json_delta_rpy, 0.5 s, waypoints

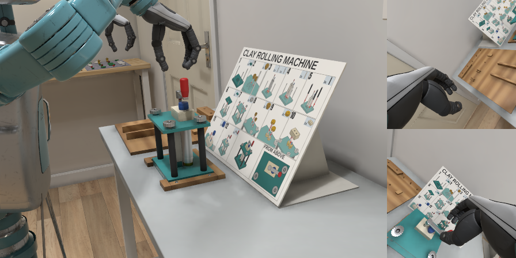R 478 -268 265, 0 0 -100, 100 -1 0, 34, tips 15 22 125, 21 71 126, 4 71 126. L 447 300 264, 0 0 -100, -97 26 0, 27, tips 15 -26 124, 24 -68 125, 7 -68 125. Base. Camera 226 -1161 393, 29 91 -29, 94 -32 -8

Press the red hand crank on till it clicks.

{"right": {"position": {"x": 2.0, "y": -18.8, "z": 6.1}, "rotation": {"roll": -0.1, "pitch": -0.1, "yaw": 0.3}, "grip": 0.36, "thumb": {"thumb_x": 0.1, "thumb_y": -0.3, "thumb_z": 0.0}, "index": {"index_x": 0.0, "index_y": -0.1, "index_z": 0.0}, "middle": {"middle_x": 0.0, "middle_y": -0.1, "middle_z": -0.1}}, "left": {"position": {"x": 0.1, "y": 0.1, "z": -0.2}, "thumb": {"thumb_x": -0.5, "thumb_y": 0.6, "thumb_z": 0.0}, "index": {"index_x": 0.0, "index_y": 0.1, "index_z": 0.0}, "middle": {"middle_x": 0.0, "middle_y": -0.4, "middle_z": 0.4}}}
